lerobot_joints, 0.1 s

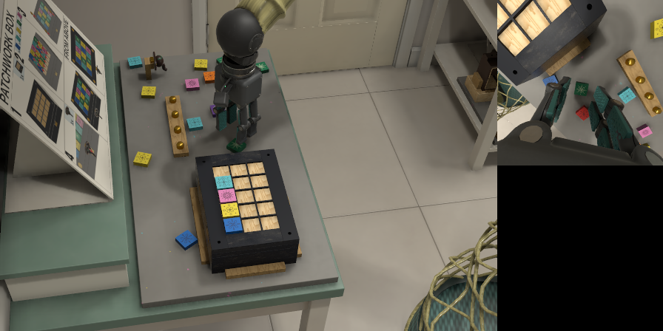R joints 129 19 46 96 -52 -62 -2, 761 -26 896, 1 1 -100, 83 -56 0, 44. Torso joints 486. Camera 612 1012 1916, 8 -67 -74, -99 -15 3
{"j1.pos": 128.6, "j2.pos": 18.6, "j3.pos": 46.4, "j4.pos": 96.3, "j5.pos": -52.2, "j6.pos": -62.2, "j7.pos": -1.9, "grip.pos": 39, "t1.pos": 486.3}

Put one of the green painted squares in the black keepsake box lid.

{"j1.pos": 126.4, "j2.pos": 19.4, "j3.pos": 46.1, "j4.pos": 97.3, "j5.pos": -55.3, "j6.pos": -60.9, "j7.pos": -5.7, "grip.pos": 39, "t1.pos": 486.6}
